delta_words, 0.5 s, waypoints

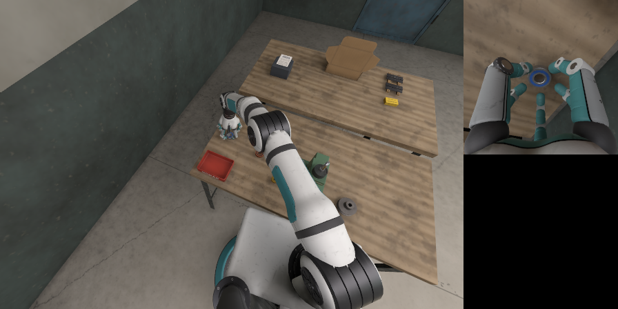R -12 891 649, -1 100 0, -56 0 83, 55, tips 0 -36 147, 34 -11 146, 21 29 147, -21 29 147, -34 -11 147. Camera 923, 0 87 50, 100 0 0

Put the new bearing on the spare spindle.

R right 1 down 18 tipaway 0 close 27t500507499i490503500m494491500r506492500l508503500
